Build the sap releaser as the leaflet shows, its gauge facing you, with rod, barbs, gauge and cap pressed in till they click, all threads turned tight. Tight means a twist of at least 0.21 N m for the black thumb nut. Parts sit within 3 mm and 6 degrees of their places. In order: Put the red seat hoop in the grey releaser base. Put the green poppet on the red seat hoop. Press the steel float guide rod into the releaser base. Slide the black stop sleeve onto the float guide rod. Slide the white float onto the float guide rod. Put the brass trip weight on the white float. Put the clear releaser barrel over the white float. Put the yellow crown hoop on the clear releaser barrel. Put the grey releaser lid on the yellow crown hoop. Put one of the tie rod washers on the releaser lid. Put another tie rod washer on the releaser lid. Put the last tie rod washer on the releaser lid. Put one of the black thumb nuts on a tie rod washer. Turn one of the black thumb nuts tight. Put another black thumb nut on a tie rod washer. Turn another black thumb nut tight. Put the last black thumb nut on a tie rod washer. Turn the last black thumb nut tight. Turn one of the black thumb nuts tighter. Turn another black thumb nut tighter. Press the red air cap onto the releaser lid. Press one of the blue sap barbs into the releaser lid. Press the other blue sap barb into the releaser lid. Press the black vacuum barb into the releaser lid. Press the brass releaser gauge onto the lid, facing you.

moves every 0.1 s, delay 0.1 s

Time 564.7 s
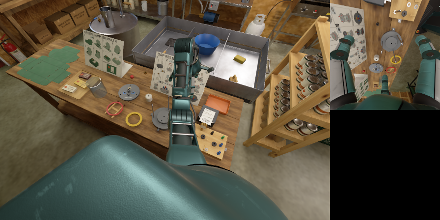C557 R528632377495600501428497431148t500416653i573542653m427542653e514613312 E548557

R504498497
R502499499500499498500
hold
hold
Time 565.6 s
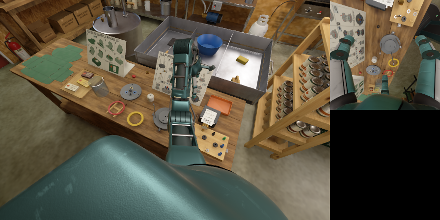C557 R530632376500600500431500428148t500416653i573542653m427542653e514614311 E548557

B496500546
B496500554
R499500500 B495500562
R499500500 B495500569
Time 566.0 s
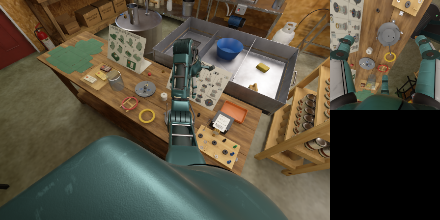C557 R530632376500600500431500428148t500416653i573542653m427542653e516614311 E548557

R499499500500499500500 B494500574
B494500577
B494500579
B494500580
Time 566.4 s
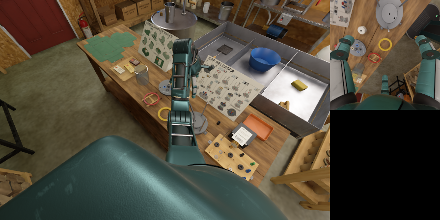C557 R529632376500600500431500427148t500416653i573542653m427542653e516614311 E548557

R500500499 B494500580
B494500579
B494500575
B494500570
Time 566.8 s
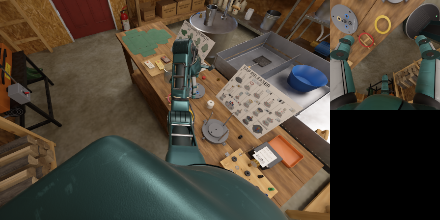C557 R529632376500600500431500427148t500416653i573542653m427542653e516614311 E548557

B495500563
R501500500 B496500555
B496500547
R502500500 B497500537
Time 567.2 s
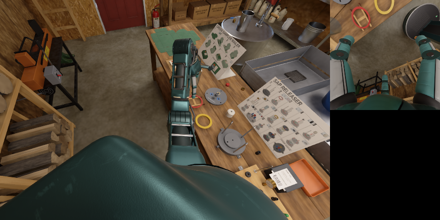C557 R529632376501600500431500427148t500416653i573542653m427542653e515614311 E548557

B498500527
R502500499 B498500516
R502500499500501501500 B500500507
B510500509
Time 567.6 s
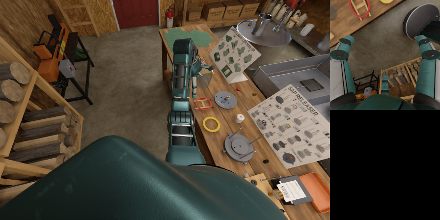C557 R530632376500600500431500427148t500416653i573542653m427542653e514614311 E548557

R501500500500500500500 B526500520
B540501533
R504504506 B550502541
B554502544
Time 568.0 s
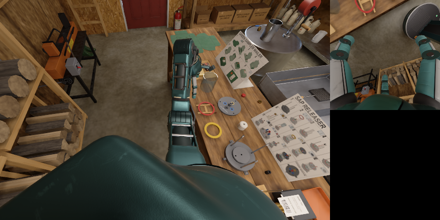C557 R530631377500600501431501428148t500416653i573542653m427542653e514614310 E548557

B550502540
B540501533
B525500521
R496496495
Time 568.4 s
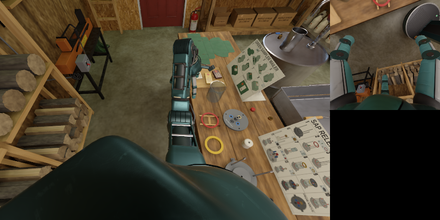C557 R529632376500600500431500428148t500416653i573542653m427542653e512614308 E547557

R498497495
hold
hold
hold
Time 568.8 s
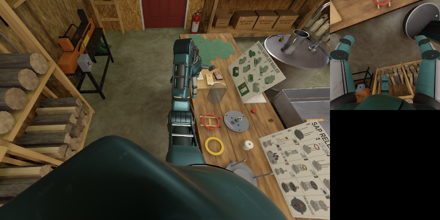C557 R530631377500600500431500428148t500416653i573542653m427542653e515614312 E548557

hold
hold
R499499499
hold
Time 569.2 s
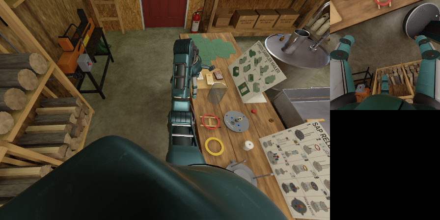C557 R530632376500600500431500428148t500416653i573542653m427542653e513614310 E548557

hold
E496500
E478500
E447500
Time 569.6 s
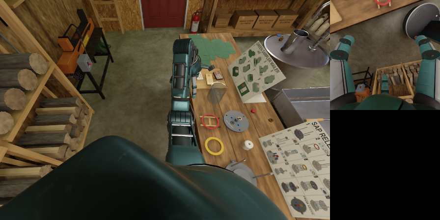C557 R528632377500600500432500427148t500416653i573542653m427542653e513614311 E547557

E413500
E387500
E375500
E380500
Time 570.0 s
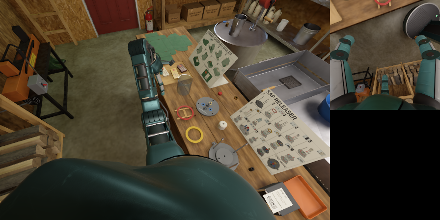C557 R476632377500600500462500407148t500416653i573542653m427542653e485614311 E526557

E402500
E436500
hold
hold
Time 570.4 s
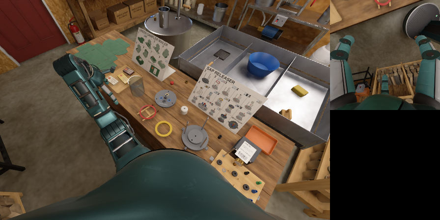C557 R422632356500600500501500400148t500416653i573542653m427542653e456614298 E503557

hold
hold
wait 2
R506506504
R512514510500499500500t500502500i499499500m501499500
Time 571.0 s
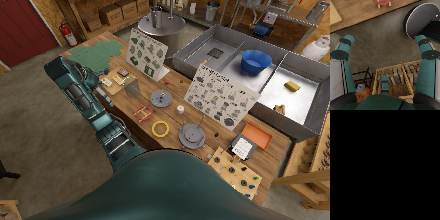C557 R418632354500600500504500400148t500416653i573542653m427542653e454614297 E501557

R519522515t500506502i493496503m507496503
R524527520500498500500t500501500i499499500m501499500
R529533523500498500500t500506502i491495503m509495503
R532536526500498500500t500498499i502501499m498501499
